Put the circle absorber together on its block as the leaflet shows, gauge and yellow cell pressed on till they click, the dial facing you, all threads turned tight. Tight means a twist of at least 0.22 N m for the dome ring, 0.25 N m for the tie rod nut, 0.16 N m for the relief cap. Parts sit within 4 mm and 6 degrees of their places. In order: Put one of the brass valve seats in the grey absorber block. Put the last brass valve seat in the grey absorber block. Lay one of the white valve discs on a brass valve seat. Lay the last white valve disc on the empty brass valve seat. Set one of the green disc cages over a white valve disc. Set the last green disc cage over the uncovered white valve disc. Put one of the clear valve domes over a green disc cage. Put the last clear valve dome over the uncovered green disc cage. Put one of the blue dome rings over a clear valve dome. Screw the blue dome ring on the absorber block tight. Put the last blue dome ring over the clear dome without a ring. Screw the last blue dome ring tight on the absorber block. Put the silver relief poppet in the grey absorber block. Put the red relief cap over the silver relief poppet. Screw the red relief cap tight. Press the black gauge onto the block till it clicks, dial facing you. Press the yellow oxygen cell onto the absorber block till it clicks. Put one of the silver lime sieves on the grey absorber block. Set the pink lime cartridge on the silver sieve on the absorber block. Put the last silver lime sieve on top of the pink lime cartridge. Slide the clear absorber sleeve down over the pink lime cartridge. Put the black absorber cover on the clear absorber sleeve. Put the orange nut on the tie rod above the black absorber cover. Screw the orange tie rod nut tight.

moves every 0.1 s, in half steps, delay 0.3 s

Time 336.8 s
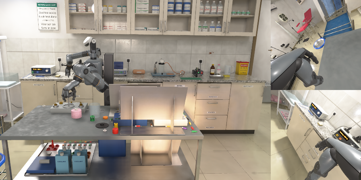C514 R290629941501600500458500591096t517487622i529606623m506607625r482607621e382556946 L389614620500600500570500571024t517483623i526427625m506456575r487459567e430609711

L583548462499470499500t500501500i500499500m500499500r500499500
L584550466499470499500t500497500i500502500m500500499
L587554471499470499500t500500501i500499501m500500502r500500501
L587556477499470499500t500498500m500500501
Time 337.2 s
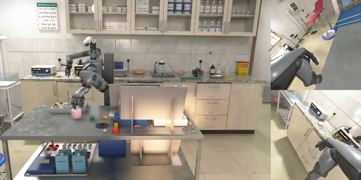C514 R290629941501600500458500591096t517487622i529606623m506607625r482607621e382556946 L407624610500600500552500585016t517477623i525433624m506456574r487460566e431609712

L586558486499468499500t500494499i499505499m500500499r500500499
L586560494499468499500t500496500i500503500m500501500r500500501
L583560503497470500500t500497500i500502500m500501500r500501500
L576556510499472501500t500501501i500499501m500500501r500500501
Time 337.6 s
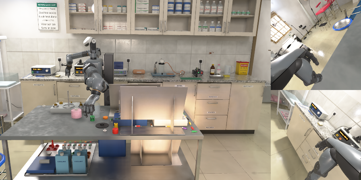C514 R290629941501600500458500591096t517487622i529606623m506607625r482607621e382556946 L426635604500600500531500595016t517477623i525432625m506456575r487460566e432610713

L558544514500478500500t500499500i500501500
L537530512499484499500t500494499i499506499m500500499r500500499
L517514506t500498500i500502500m500499500r500500499
L504504501t500501500i500499500m500500501r500500501
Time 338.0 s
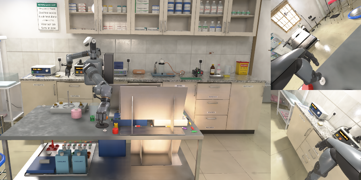C514 R290629941501600500458500591096t517487622i529606623m506607625r482607621e382556946 L444648605499600500510500600012t517474623i525434625m506457575r487460567e434613717

Lm500500501r500500501
hold
L499502501
L499514504503500500500
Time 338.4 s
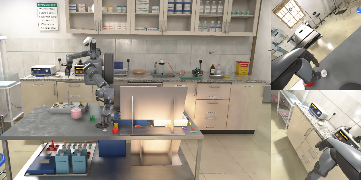C514 R290629941501600500458500591096t517487622i529606623m506607625r482607621e382556946 L448651606500600499505501600009t517472623i525436625m506456575r487460567e435615718

L497528506
L497534503
L500530500
L500518500
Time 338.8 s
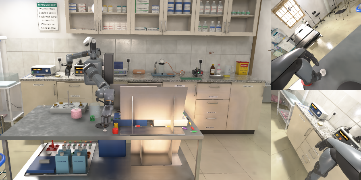C514 R290629941501600500458500591096t517487622i529606623m506607625r482607621e382556946 L447654606500600500505500600010t517473623i525435625m506456575r487460567e434616718

hold
hold
Lt500498500i500501500
Lt500496500i500504500
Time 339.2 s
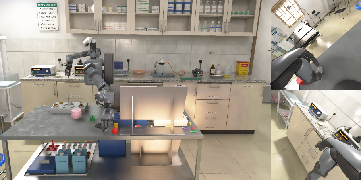C514 R290629941501600500458500591096t517487622i529606623m506607625r482607621e382556946 L447658607500600500505500600010t517473623i525435625m506456575r487460567e434617718

hold
Lt500496500i500504500
Lt500497500i500504500
Lt500497500i500504500
Lt500497500i500504500
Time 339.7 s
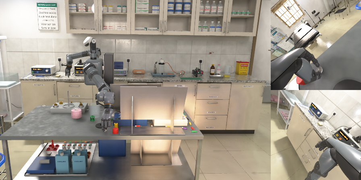C514 R290629941501600500458500591096t517487622i529606623m506607625r482607621e382556946 L447658607500600500505500600005t517469623i525439625m506456575r487460567e434617719

Lt500497500i500504500
Lt500497500i500504500
Lt500499500i500502499
Lt500496499i499505498m500500498r500500498
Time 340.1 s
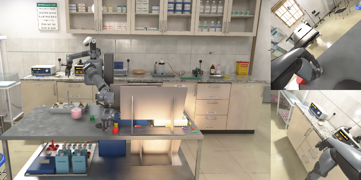C514 R290629941501600500458500591096t517487622i529606623m506607625r482607621e382556946 L447658607500600500505500600000t517466623i524443625m506456575r487460567e434617718

Lt501495498i500506497m500500497r500500497
Lt501494498i500506498m500500497r500500497
Lm500500497r500500497
Lt501496499i500503499m500500497r500500497
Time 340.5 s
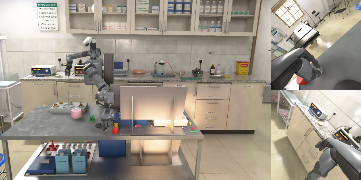C514 R290629941501600500458500591096t517487622i529606623m506607625r482607621e382556946 L447658607500600500505500600000t517465623i524444625m506456574r487460566e434617718

Lt501497499i500502499m500500497r500500497
Lm500500497r500499498
L500498500
L494490494
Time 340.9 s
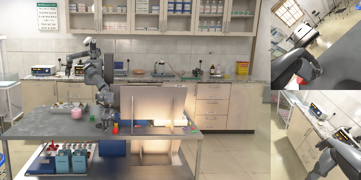C514 R290629941501600500458500591096t517487622i529606623m506607625r482607621e382556946 L447658607500600500505500600000t517465623i524445624m506456570r487460562e434617718

L485480484500504500500
L461478471500510500500
L435482462500514500500
L416480468500516500500
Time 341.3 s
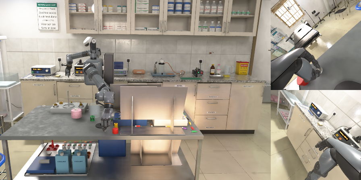C514 R290629941501600500458500591096t517487622i529606623m506607625r482607621e382556946 L446656605500600500506500600000t517464623i524445624m506456568r487459561e433616717

L407478482500518500500
L404478496500518500500
L402478506500518500500
L405478517500518500500
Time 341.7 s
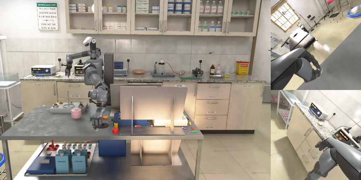C514 R290629941501600500458500591096t517487622i529606623m506607625r482607621e382556946 L429651599500600500518500598000t517464623i524445624m506456568r487459561e427613711

L405478526500516500500
L409480533501516501500i500504499m500500501
L410480537501516501500t501496499m500499500
L410480543501516501500t501495499i500505499m500500499r500500499e503516511
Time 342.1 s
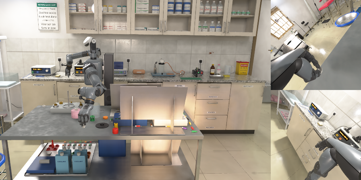C514 R290629941501600500458500591096t517487622i529606623m506607625r482607621e382556946 L407646602501600500531500595000t517464623i524445624m506456568r487459561e425617712

L415480547501516501500t501494499m500500498
L417480553501516501500m500500498r500499498
L419480554501516501500i500505498
L420480558501516501500i499506498m500500499
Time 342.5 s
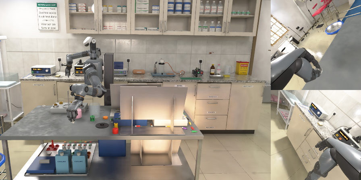C514 R290629941501600500458500591096t517487622i529606623m506607625r482607621e382556946 L388642611501600500542500591000t517464623i524445625m506456567r487459560e425621715

L424480563500516500500
L427480565500516500500
L431480567503516500500
L433480571503516500500
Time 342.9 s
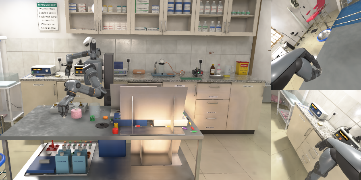C514 R290629941501600500458500591096t517487622i529606623m506607625r482607621e382556946 L370638625501600499553500585000t516464623i524445625m506456566r487458559e424625717

L434482573501516501500
L440482576501516501500
L441480580503516500500
L448480581503516500500
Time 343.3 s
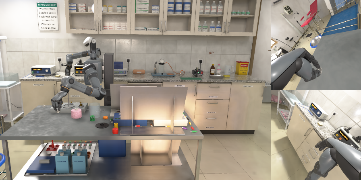C514 R290629941501600500458500591096t517487622i529606623m506607625r482607621e382556946 L355633640501600499563500578000t516464623i524445625m506456566r487458558e423628719

L454482579501514501500e501502504
L464486566501512501500
L477490548501510499500
L488496525
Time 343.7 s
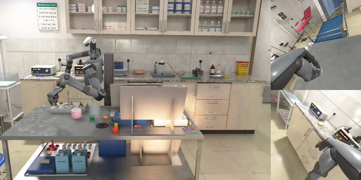C514 R290629941501600500458500591096t517487622i529606623m506607625r482607621e382556946 L343629658501600500571500570000t516464623i524445625m506456566r487458558e423629720

Li500504498
L500500500501500501500t502496499i500503499m500500501
Lm500500502r500501501
R500498500 Lr500501502
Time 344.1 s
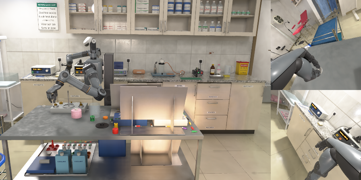C514 R290629941501600500458500591096t517487622i529606623m506607625r482607621e382556946 L340628665502600500574499567000t516464623i524445625m506456566r487458558e423629720

R500492500e500494500 L501494499m500500502e500494500
R500480500e500482500 L501482499e500482500
R500468500e500468500 L500468500e500468500
R500458500e500460500 L500456500e499460499
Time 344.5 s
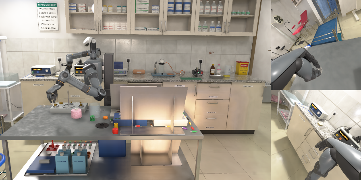C514 R290628941501600500458500591096t517487622i529606623m506607625r482607621e382555946 L340628665501600500574499567000t517464623i524445625m506456568r487459560e423629720

R500448500e503458500 L500448500e497456494
R500452500e503460500 L500452500e499458496
R500458500e500460500 L500458500e500460500
R500462500e500460500 L500462500e501460501
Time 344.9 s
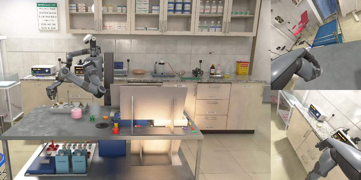C514 R290621941501600500458500591096t517487622i529606623m506607625r482607621e382550946 L340620665501600500574499567000t517464623i524445625m506456568r487459560e422623720

R500462500e500460500 L500460500e500460500
R500462500e500460500 L500460500e500460500
R500460500e500460500 L500460500e500460500
R500460500e500460500 L500462500e501460501
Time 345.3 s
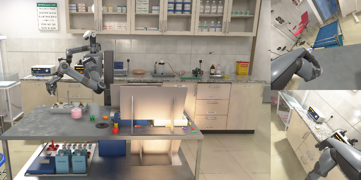C514 R290610941501600500458500591096t517487622i529606623m506607625r482607621e382539946 L340609665501600500574499567000t517464623i524445625m506456568r487459560e422612720

R500462500e500460500 L500462500e501460501
R500460500e500460500 L500460500e500460500
R500460500e500460500 L500460500e500460500
R500464500e500460500 L500462500e500462503
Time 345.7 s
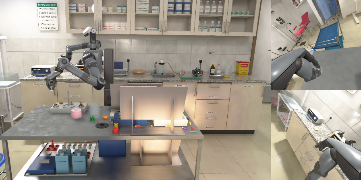C514 R290601941501600500458500591096t517487622i529606623m506607625r482607621e382530946 L340600665501600500574499567000t517464623i524445625m506456568r487459560e422603720

R500472500e496462501 L500472500e503464506
R500486500e497476500 L500486500e503478506
hold
hold
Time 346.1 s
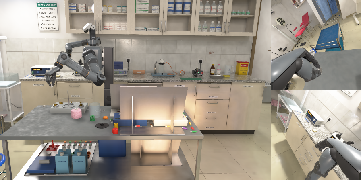C514 R290593941501600500458500591096t517487622i529606623m506607625r482607621e382521946 L340592665501600500574499567000t517464623i524445625m506456568r487459560e422594720

hold
hold
L499502504500502500500
L494520523500516500500
L490540544500534500500
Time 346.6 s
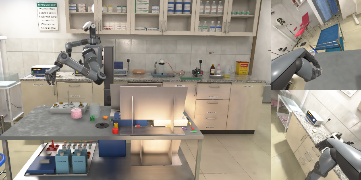C514 R290593941501600500458500591096t517487622i529606623m506607625r482607621e382520946 L340592665501600500574499567000t517464623i524445625m506456568r487459560e423593720

L485554562500544500500
L482560570501550501500
L481560572500552503500
L482560573501550501500
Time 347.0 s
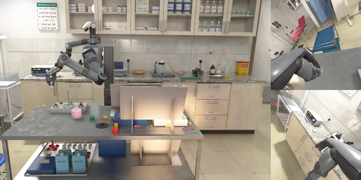C514 R290593941501600500458500591096t517487622i529606623m506607625r482607621e382520946 L338598671501600500585499553000t517464623i524445625m506456568r487459560e426596725

L482560573501550501500
L482560570501552501500
L481562572501554501500
L482564568500552500500
